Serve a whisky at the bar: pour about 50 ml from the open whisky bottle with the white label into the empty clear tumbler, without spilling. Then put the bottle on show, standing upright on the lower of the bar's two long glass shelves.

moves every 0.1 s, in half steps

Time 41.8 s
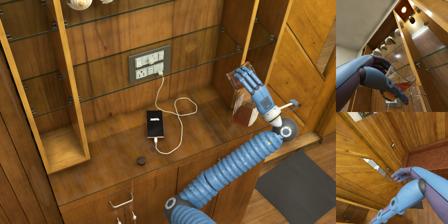C550 R691694439441530575581527552116t515473639i523611642m506611642r489611637e799737351 L576766514447510584538592513079t514508643i523414642m505414643r489416638e522852426

hold
hold
hold
hold
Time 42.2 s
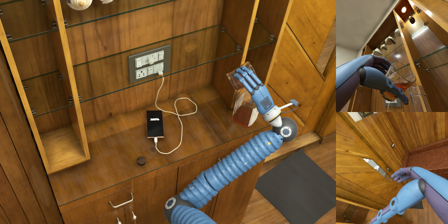C550 R691694439441530575581527552116t515473639i523611642m506611642r489611637e799737351 L576766514447510584538592513079t514508643i523414642m505414643r489416638e522852426

L503494497
L503494497501500502500
L503494497
L503494497
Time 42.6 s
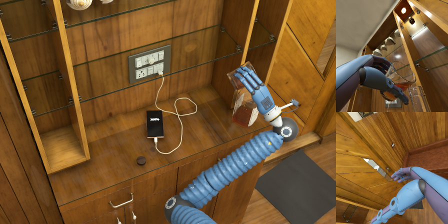C550 R691694439441530575581527552116t515473639i523611642m506611642r489611637e799737351 L577766514447510584537592513079t514508643i523414642m505414643r489416638e522852426

hold
hold
hold
hold
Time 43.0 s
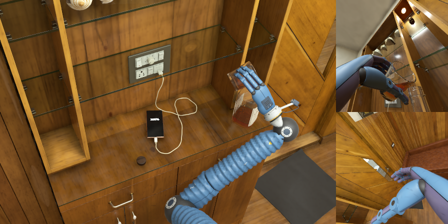C550 R691694439441530575581527552116t515473639i523611642m506611642r489611637e799737351 L577766514447510584538592513079t514508643i523414642m505414643r489416638e522852427

hold
hold
hold
hold
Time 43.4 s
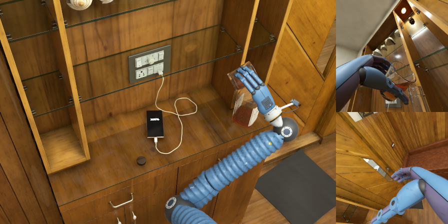C550 R691694439441530575581527552116t515473639i523611642m506611642r489611637e799737351 L577766514447510584538592513079t514508643i523414642m505414643r489416638e522852427

L499494496498500501500
hold
hold
L501494498
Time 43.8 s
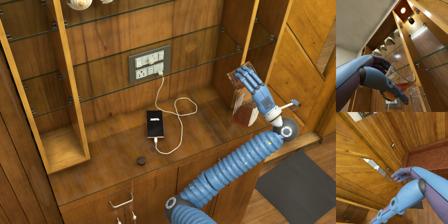C550 R691694439441530575581527552116t515473639i523611642m506611642r489611637e799737351 L577766514447511584537592512079t514508643i523414642m505414643r489416638e522852427

L501494498501500502500
hold
hold
hold
